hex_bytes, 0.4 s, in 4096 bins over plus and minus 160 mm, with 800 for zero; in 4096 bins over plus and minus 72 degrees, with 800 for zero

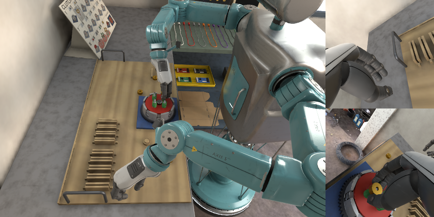R 52 591 659, 2 100 3, 20 2 -98, 20, tips 15 30 125, 24 65 126, 6 64 125. L -40 581 256, 0 100 0, 89 0 45, 21, tips 15 -29 125, 23 -64 126, 7 -65 126. Base. Camera 1552, 6 72 69, 100 -8 0

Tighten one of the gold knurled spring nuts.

7FB8077FE7FF7FD83DFA180C8727D37FD7BE7E77FC7DF7E4800800800800800800C75800800800800800800800800800800800800
